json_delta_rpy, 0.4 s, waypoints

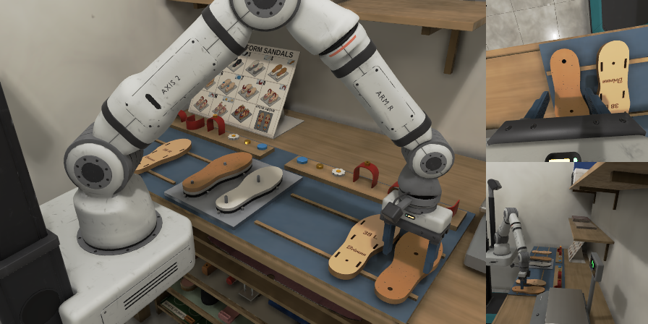R 366 -470 826, 0 0 -100, 10 100 0, 70. Base. Camera -320 -633 1390, 68 56 -48, 62 -78 -3

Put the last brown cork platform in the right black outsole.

{"arm": {"position": {"x": 0.0, "y": -0.2, "z": -36.0}}}
